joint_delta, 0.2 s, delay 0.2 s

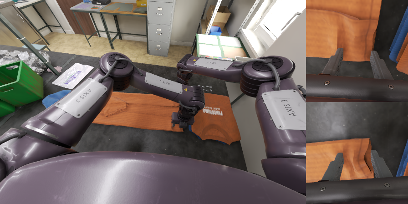R joints 92 13 -120 61 -64 16 -39, 590 -125 45, 0 1 -100, 0 -100 -1, 49. L joints 89 -12 -111 82 -69 2 5, 367 -126 45, 0 0 -100, -1 -100 0, 50. Torso joints 783. Base. Head 6 56. Camera 128 5 641, 55 6 -83, 10 -99 0

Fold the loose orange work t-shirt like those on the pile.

R506477494451488529477500 L508504516536485494529500 B500500500
